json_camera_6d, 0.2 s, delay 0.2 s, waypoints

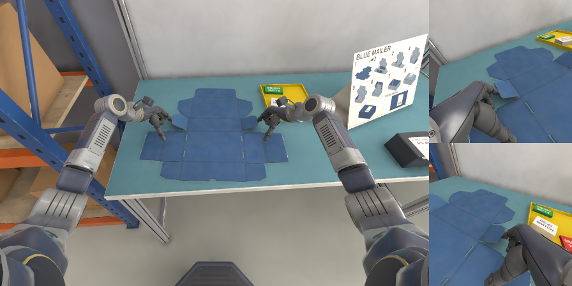R 192 -60 768, -45 65 62, -12 -73 67, 64, tips 15 -8 124, 14 98 126, 6 43 75, -10 40 66, -22 39 60. L -190 -60 767, 44 65 62, -13 73 -67, 66, tips 15 9 124, 14 -101 125, 6 -44 74, -10 -40 66, -21 -39 60. Base. Head 0 52. Camera 1508, 0 -62 -79
{"right": {"position": [0.192, -0.060, 0.768], "rotation": [-0.885, -0.225, -0.408, -0.125, -0.729, 0.673], "gripper": 0.064, "thumb": [0.015, -0.008, 0.124], "index": [0.014, 0.098, 0.126], "middle": [0.006, 0.043, 0.075], "ring": [-0.010, 0.040, 0.066], "little": [-0.022, 0.039, 0.060]}, "left": {"position": [-0.190, -0.060, 0.767], "rotation": [0.889, -0.217, -0.402, -0.125, 0.730, -0.671], "gripper": 0.066, "thumb": [0.015, 0.009, 0.124], "index": [0.014, -0.101, 0.125], "middle": [0.006, -0.044, 0.074], "ring": [-0.010, -0.040, 0.066], "little": [-0.021, -0.039, 0.060]}, "base": [0.000, 0.000, 0.000], "head": [0.003, 0.903]}

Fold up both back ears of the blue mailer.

{"right": {"position": [0.166, -0.075, 0.750], "rotation": [-0.879, -0.180, -0.442, -0.188, -0.720, 0.668], "gripper": 0.067, "thumb": [0.015, -0.008, 0.124], "index": [0.016, 0.107, 0.123], "middle": [0.006, 0.043, 0.074], "ring": [-0.010, 0.040, 0.066], "little": [-0.021, 0.039, 0.060]}, "left": {"position": [-0.165, -0.076, 0.749], "rotation": [0.883, -0.173, -0.435, -0.187, 0.722, -0.666], "gripper": 0.068, "thumb": [0.015, 0.009, 0.124], "index": [0.015, -0.104, 0.124], "middle": [0.006, -0.044, 0.075], "ring": [-0.010, -0.040, 0.065], "little": [-0.021, -0.039, 0.060]}, "base": [0.000, 0.000, 0.000], "head": [0.002, 0.902]}
